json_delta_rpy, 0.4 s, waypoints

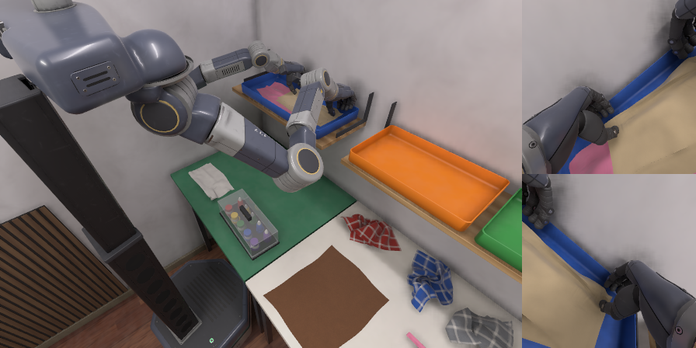R 670 -263 406, 28 -1 -96, 96 -6 28, 26, tips 15 26 124, 21 67 125, 4 67 125, -12 67 122, -28 69 109. L 712 -64 412, 26 -8 -96, -91 31 -28, 25, tips 15 -27 125, 21 -67 125, 4 -67 125, -13 -67 122, -27 -69 109. Base. Camera -118 -653 915, 50 51 -69, 67 -74 -6

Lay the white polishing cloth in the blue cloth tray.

{"right": {"position": {"x": -17.0, "y": 4.2, "z": 59.7}, "thumb": {"thumb_x": 0.2, "thumb_y": -0.8, "thumb_z": 0.2}, "index": {"index_x": 0.2, "index_y": 0.5, "index_z": -0.1}, "middle": {"middle_x": 0.0, "middle_y": 0.1, "middle_z": 0.0}, "ring": {"ring_x": 0.0, "ring_y": 0.1, "ring_z": 0.0}, "little": {"little_x": -0.4, "little_y": 0.1, "little_z": 0.8}}, "left": {"position": {"x": -16.8, "y": 3.8, "z": 57.4}, "grip": 0.27, "thumb": {"thumb_x": 0.0, "thumb_y": -0.1, "thumb_z": 0.0}, "index": {"index_x": 0.5, "index_y": -0.1, "index_z": 0.0}, "middle": {"middle_x": -0.1, "middle_y": -0.4, "middle_z": 0.1}, "ring": {"ring_x": 0.0, "ring_y": -0.1, "ring_z": 0.0}, "little": {"little_x": -0.5, "little_y": -0.2, "little_z": 0.8}}}
